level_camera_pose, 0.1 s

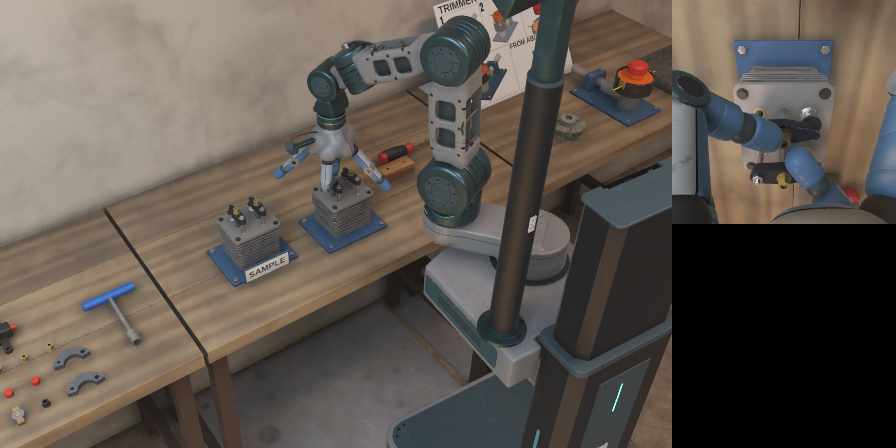R -29 1068 1348, 0 100 0, 20 0 98, 10, tips 0 -15 127, 120 0 142, 0 15 127, -117 0 144. Base. Camera 2018, -1 66 75, 100 2 0
R493767587500600500520500598010t500500500i500500500m500500500r500500500 B500500500

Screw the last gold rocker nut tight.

R493767587500600500475500597010i504500497m500499500r495500495
